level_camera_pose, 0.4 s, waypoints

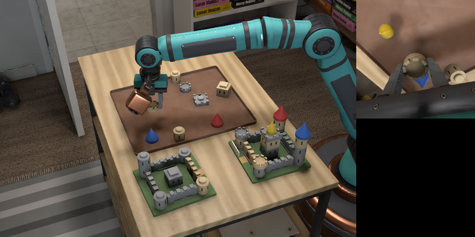R -127 1072 1297, 0 100 1, 100 0 -5, 44. Camera 1165, -2 66 75, 100 4 0
R468768574500600501600500495044

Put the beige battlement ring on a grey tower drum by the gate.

R489766536500600500598500480034
